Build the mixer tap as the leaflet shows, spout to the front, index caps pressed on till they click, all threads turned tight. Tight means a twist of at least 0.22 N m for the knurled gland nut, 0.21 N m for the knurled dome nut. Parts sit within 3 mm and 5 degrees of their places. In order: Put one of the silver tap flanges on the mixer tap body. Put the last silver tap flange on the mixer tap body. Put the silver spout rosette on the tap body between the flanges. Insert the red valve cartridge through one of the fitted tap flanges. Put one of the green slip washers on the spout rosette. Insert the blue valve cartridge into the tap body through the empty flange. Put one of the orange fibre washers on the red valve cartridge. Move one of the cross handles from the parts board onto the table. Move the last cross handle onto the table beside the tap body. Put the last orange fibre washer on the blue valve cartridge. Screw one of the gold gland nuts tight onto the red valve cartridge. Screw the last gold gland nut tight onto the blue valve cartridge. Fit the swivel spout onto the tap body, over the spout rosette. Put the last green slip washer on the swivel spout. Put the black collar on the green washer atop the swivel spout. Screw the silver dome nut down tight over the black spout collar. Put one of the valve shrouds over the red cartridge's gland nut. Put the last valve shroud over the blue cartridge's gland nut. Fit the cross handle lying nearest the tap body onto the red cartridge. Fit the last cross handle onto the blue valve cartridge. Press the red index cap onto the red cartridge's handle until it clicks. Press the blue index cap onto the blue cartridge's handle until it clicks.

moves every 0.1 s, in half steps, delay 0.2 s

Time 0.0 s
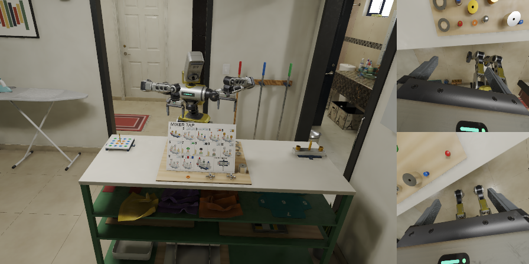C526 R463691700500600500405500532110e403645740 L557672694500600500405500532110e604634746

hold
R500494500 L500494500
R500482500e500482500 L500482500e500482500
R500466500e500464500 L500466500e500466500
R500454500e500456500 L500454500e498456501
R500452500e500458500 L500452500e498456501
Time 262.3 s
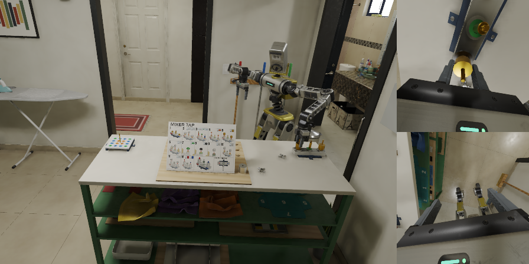C526 R596670763500600500458500591110e583625834 L683715643500600500503500400040e735638688

L500500500500600500500
L500500500500608500500
L500500500500610500500
L500500500500610500500
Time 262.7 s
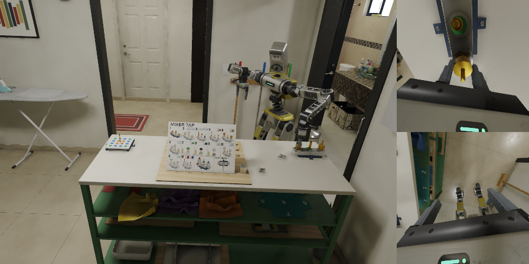C526 R596670763500600500458500591110e583625834 L683715643500600500439500421040e735638688

L500500500500610500500
L500500500500610500500
L500500500500610500500
L500500500500610500500
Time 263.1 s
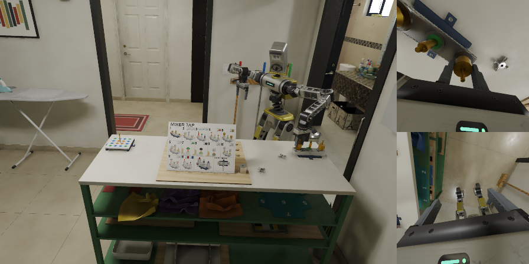C526 R596670763500600500458500591110e583625834 L683715643500600500402500481040e735638688

L500500500500610500500
L500500500500610500500
L500500500500612500500
L500500500500612500500
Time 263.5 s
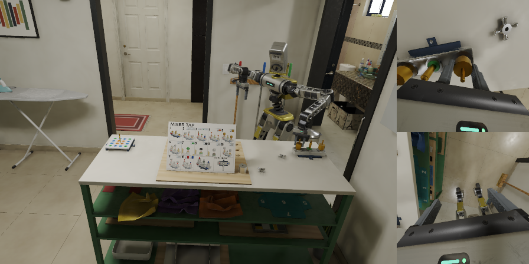C526 R596670763500600500458500591110e583625834 L683715643500600500426500568040e734639688

L500498500500610500500
L500498500500610500500
L500498500500610500500
L500498500500610500500
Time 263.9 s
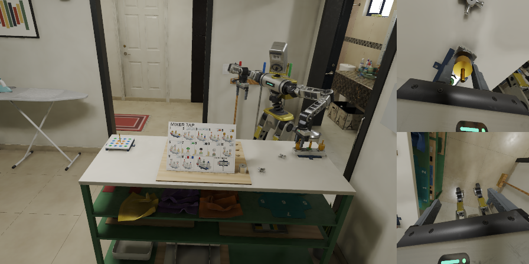C526 R596670763500600500458500591110e583625834 L683715643500600500501500600040e735639688

L500498500500610500500
L500498500500610500500
L500498500500610500500
L500498500500612500500e503508500
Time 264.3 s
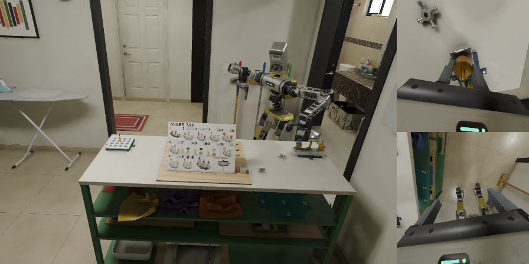C526 R596670763500600500458500591110e583625834 L683715643500600500567500575040e735639688

L500498500500612500500
L500498500500610500500
L500498500500606500500
L500498500500590500500
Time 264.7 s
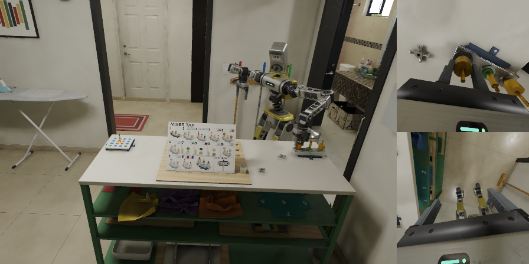C526 R596670763500600500458500591110e583626834 L683715643500600500600500501040e735640688

L500498500500568500500
L500498500500538500500
hold
hold
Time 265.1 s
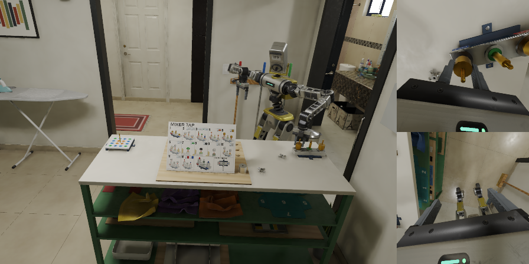C526 R596670763500600500458500591110e583626834 L683715643500600500582500443040e735640688

L500500500500500500510
hold
hold
hold
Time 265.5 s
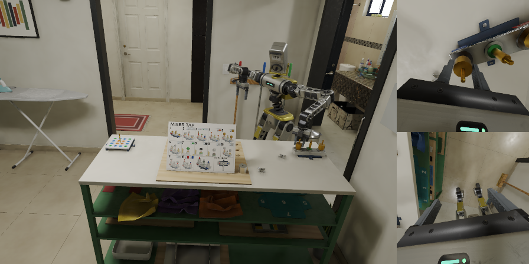C526 R596670763500600500458500591110e583626834 L683715643500600499582500442050e735640688

L500500500500496500500
L500500500500474500500
L500500500500446500500
L500500500500416500500
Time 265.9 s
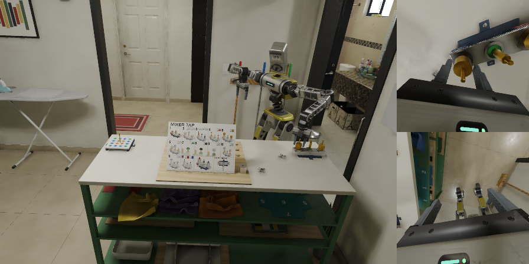C526 R596670763500600500458500591110e583626834 L683715643500600499589500454050e735640688

L500500500500396500500
L500500500500388500500
L500500500500386500500
L500500500500384500500
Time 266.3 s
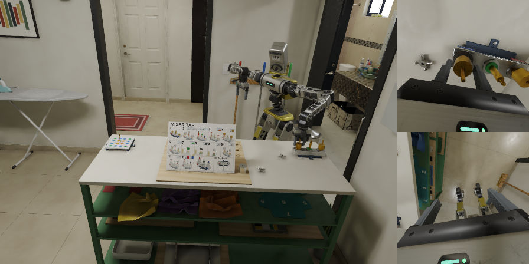C526 R596670763500600500458500591110e583626834 L683715643500600500596500529050e735639688

L500500500500384500500
L500500500500384500500
L500500500500386500500
L500500500500386500500
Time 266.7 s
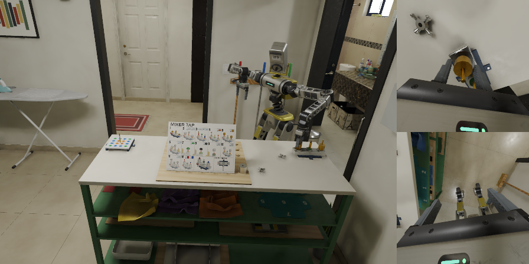C526 R596670763500600500458500591110e583626834 L683715643500600500549500587050e735639688

L500500500500384500500
L500500500500384500500
L500500500500386500500e503506500
L500500500500386500500
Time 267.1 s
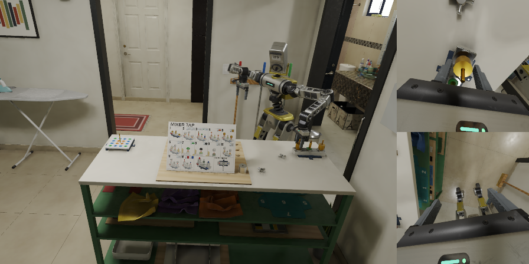C526 R596670763500600500458500591110e583626834 L683715643501600500456500590050e734639688

L498500501500384500500
L500502500500384500500
L500500500500386500500
L500500500500386500500
